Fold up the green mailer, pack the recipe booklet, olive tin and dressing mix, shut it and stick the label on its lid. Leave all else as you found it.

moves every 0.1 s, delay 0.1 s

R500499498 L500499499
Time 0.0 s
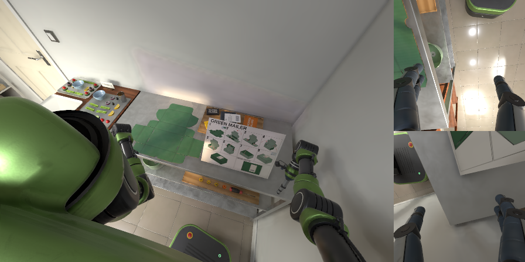C554 R617718327500600500549500587126t500425646i512574647m488574647e586631272 L396718354500600500451500413126t500575645i512426647m488426647e444654293 E529553

R499502496501499500500
R497506493503496499500
R496508491507496496500
R496506491513497492500
R496503492518498490500
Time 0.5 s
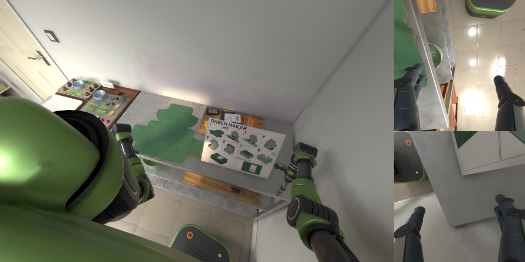C554 R616720325503600506546493589126t500425646i512574647m488574647e582638264 L395718354500600500451500413126t500575645i512426647m488426647e444654293 E529553

R496501492520498489500
R493506485518494490500
R487515474513488491500
R480521462508482492500
R475521454504478493500
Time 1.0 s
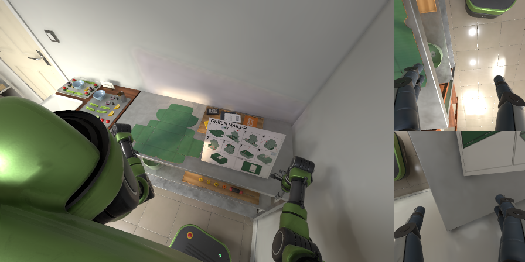C554 R612724319514594530532467589126t500425646i512574647m488574647e570653243 L396718354500600500451500413126t500575645i512426647m488426647e444654293 E529553

R472515449501476494500
R470509447499475495500
R470503446498475496500
R469498445497476496500
R470493445496476497500
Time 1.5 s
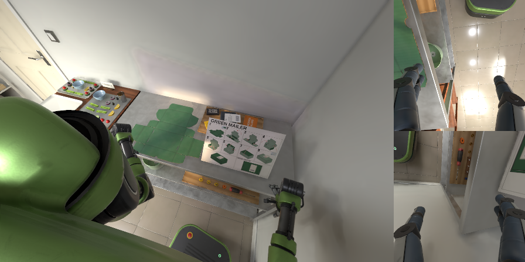C554 R600728298510594534498466594126t500425646i512574647m488574647e556659219 L396718354500600500451500413126t500575645i512426647m488426647e444654294 E529553

R470489446495476497500
R471484447495476497500
R471481447494476497500
R472479447494476498500
R472477448493476498500
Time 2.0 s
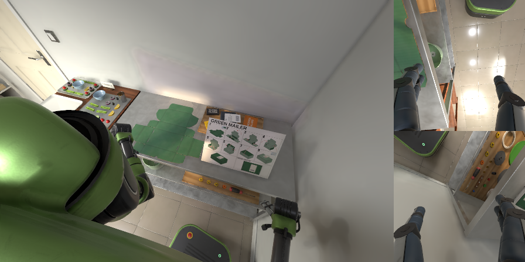C554 R588721276503596529464474590126t500425646i512574647m488574647e547657197 L396718354500600500451500413126t500575645i512426647m488426647e444654294 E529553

R478481459494481499500
R487488475
hold
hold
hold
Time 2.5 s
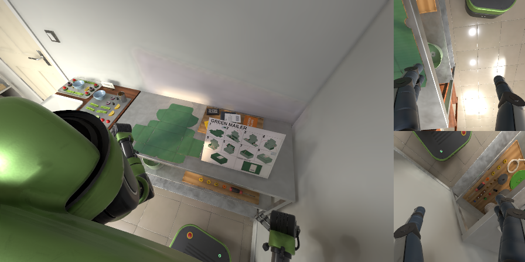C554 R582717266499597524449479583126t500425646i512574647m488574647e544654187 L396718355500600500451500413126t500575645i512426647m488426647e444654294 E529553

hold
hold
hold
R500500497
hold
hold
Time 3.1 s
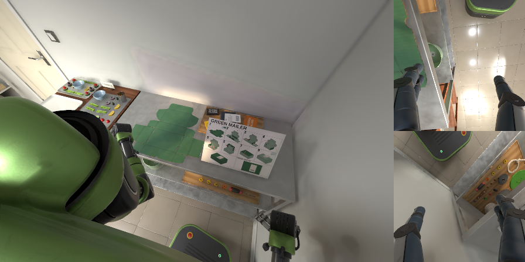C554 R582717266499597524449479584126t500425646i512574647m488574647e544654186 L396718355500600500451500413126t500575645i512426647m488426647e444654294 E529553

hold
hold
B500502500
B501507502
B503514503
B504521505
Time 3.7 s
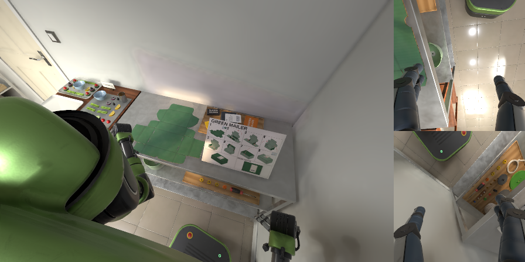C553 R582717266499597524449479584126t500425646i512574647m488574647e542654188 L395718355500600500451500413126t500575645i512426647m488426647e443654295 E529553

B505528506
B506534508
B508540509
B509546510
B509551512
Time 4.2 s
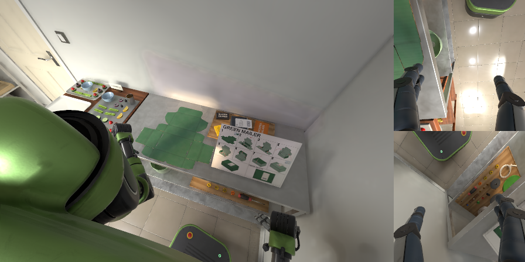C554 R582717266499597524449479584126t500425646i512574647m488574647e543654187 L396718355500600500451500413126t500575645i512426647m488426647e444654295 E529553

B510556513
B510560514
B511563514
B511565515
B512567515
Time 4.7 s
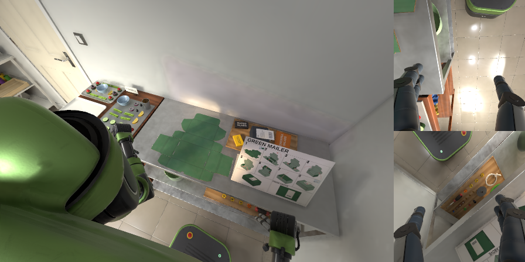C554 R582717266499597524449479584126t500425646i512574647m488574647e543654186 L396718355500600500451500413126t500575645i512426647m488426647e444654294 E529553

B512568515
B512568515
B512567515
B512566515
B512565515
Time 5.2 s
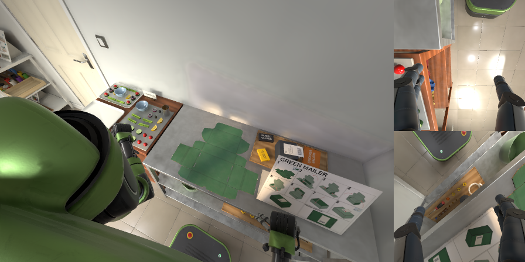C554 R582717266499597524449479584126t500425646i512574647m488574647e544654186 L396718354500600500451500413126t500575645i512426647m488426647e444654294 E529553

B511562514
L501499498 B510558513
B510554512
B509549512
B508544510
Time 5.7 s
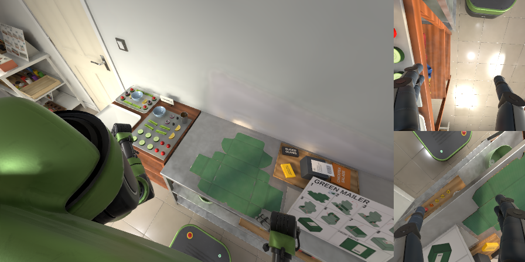C554 R583717265499597524449479584126t500425646i512574647m488574647e544654186 L397718354500600500451500413126t500575645i512426647m488426647e445654293 E529553

B507538509
B506532507
B504525506
B503518504
B502511503
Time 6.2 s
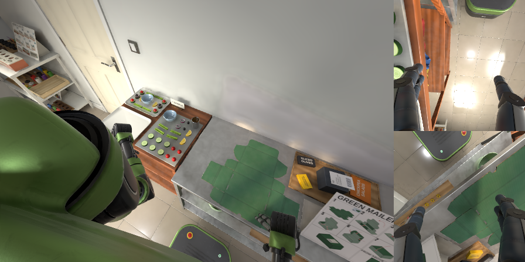C554 R583717265499597524449479584126t500425646i512574647m488574647e544654185 L397719354500600499451500413126t500575645i512426647m488426647e445654293 E529553

hold
hold
R502500499 L505499498501500501500t500499500i500501500m500501500
R503501505499498500500 L523505496505503503500t500491500i500509500m500509500
R504502511499496499500 L544511494509505505500t500488500i500512500m500512500
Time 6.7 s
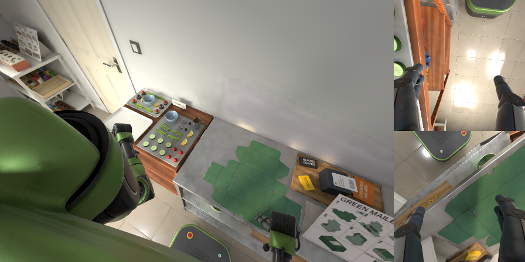C554 R582717266499597524449479583126t500425646i512574647m488574647e543654187 L398718355499600501451500413126t500573646i512429647m488429647e445655293 E529553

R506503516498494499500 L561513491513507506500t500489500i500511500m500511500
R508504516498493499500 L569511489514507506500t500489500i500511500m500511500
R509503517498493499500 L571507487514507505500t500489500i500511500m500511500
R509503516498493499500 L572505486513507504500t500489500i500511500m500511500
R508503517498493499500 L571503484512507503500t500489500i500511500m500511500
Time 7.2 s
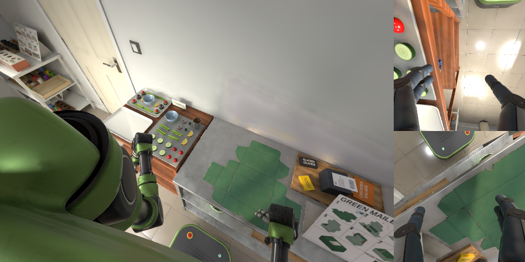C554 R585718273499598520441483579126t500425646i512574647m488574647e546656194 L424723351491598519442511419090t500554646i512447647m488447647e457659271 E529553

R508503517497494499500 L570503483512507502500t500489500i500511500m500511500
R507502517497494499500 L569503481512507501500t500489500i500511500m500511500
R507502517497494499500 L568502479512506499500t500497500i500502500m500502500
R507502517497493499500 L568502476511506497500t500487498i500510499m500510499
R508502517497493499500 L567501474510506496500t500499500i500501500m500501500
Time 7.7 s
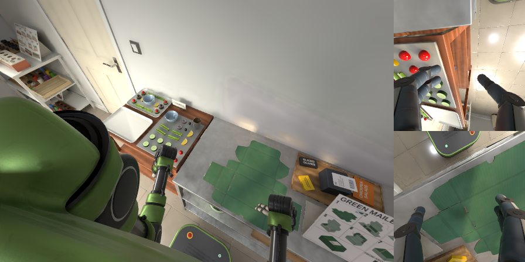C554 R588720280498599516434487574126t500425646i512574647m488574647e550658203 L453724344491593536435522428066t500542646i512458647m488458647e455657253 E529553

R508502518498494499500 L566501472510507495500t500487498i500511499m500511499
R507502518498494499500 L564500470509507493500t500502500i500501500m500501500
R507502518497494499500 L563500468509506491500
R507501518497493499500 L562499466508506490500t500505501i500497500m500497500
R507501517497493499500 L562498464507505489500
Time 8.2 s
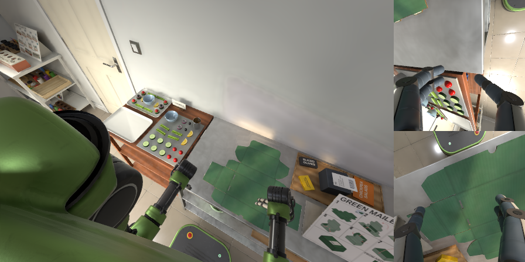C554 R592721288498599511427491568126t500425646i512574647m488574647e553659212 L480724333502587549431537437058t500538645i512463646m488463646e442655247 E529553

R507501518497494499500 L561497461506505488500
R507501518497494499500 L560496460505505487500
R507501518497494499500 L558495458504505487500
R507501518497493499500 L557494458503504486500
R507501517497494499500 L556494457502504485500
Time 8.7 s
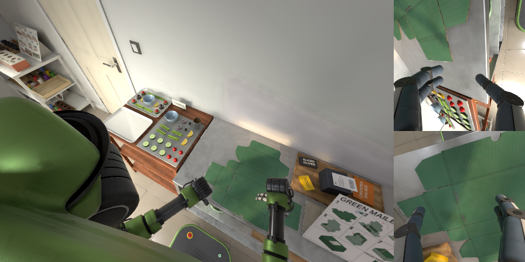C554 R595721296499600507421495561126t500425646i512574647m488574647e556659220 L505722317519581555435553445060t500539646i512462646m488462646e432654254 E529553

R507501517497494499500 L556493456502503484500
R507500518498494499500 L556493455502502484500
R507500518498493499500 L556493454502501483500
R507500518498493499500 L557494455501501483500
R507501517497493499500 L557495455501500482500
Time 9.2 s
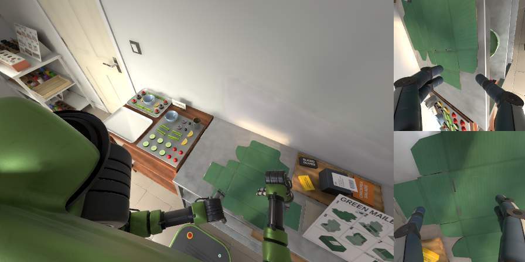C554 R598722303499600503416498554126t500425646i512574647m488574647e558658229 L528719299538572558447568449060t500539646i512462646m488462646e432655265 E529553

R507501516497494499500 L555495458501499483500
R505500511 L540497469501499487500
R502499505499498500500
R500499501
hold
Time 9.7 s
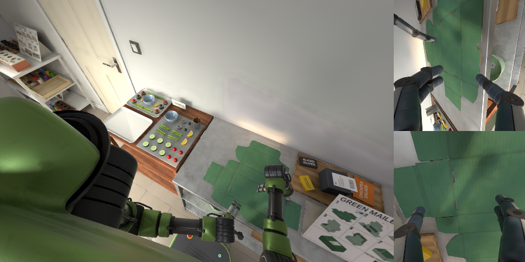C554 R599722307500600500413500549126t500425646i512574647m488574647e559656234 L543718288548564560459576450060t500539646i512462646m488462646e438657269 E529553

L500499499
hold
hold
hold
R499499501
hold
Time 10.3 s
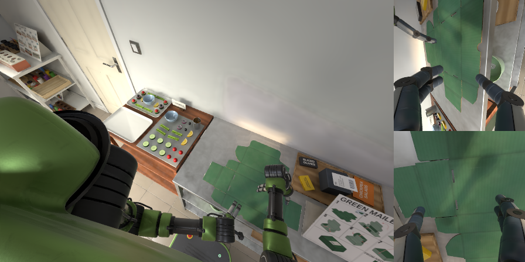C554 R600722308500600500413500549126t500425646i512574647m488574647e559656234 L543718288548565559459576450060t500539646i512462646m488462646e439657269 E529553

hold
hold
hold
R502514496 L500501499
R505528493 L501503498
R506535492 L502504498
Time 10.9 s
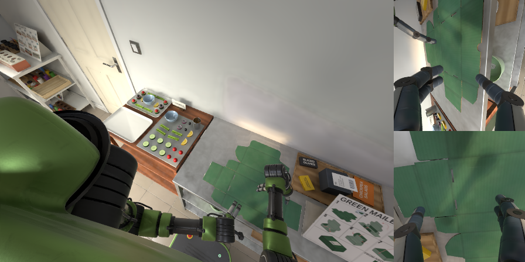C554 R600724308500600500413500549126t500425646i512574647m488574647e560656234 L544718288548565559459576450060t500539646i512462646m488462646e439657269 E529553

R505531494 L502504497
R503523497 L502504498
R501517498 L502504497501501500500
R499511499 L501504498
R497507501 L500504499
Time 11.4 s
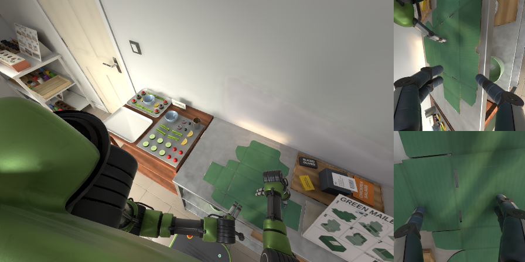C554 R602735306500600500413500549126t500425645i512574646m488574646e560656236 L545720288548564559459577450060t500539646i512462646m488462646e440657270 E529553

R492506506 L494503505500500500500
R486506512 L488502512
R477506520t500502501 L480501520
R470505527t500504502 L474500525
R466505530t500506502 L469500528500499500500
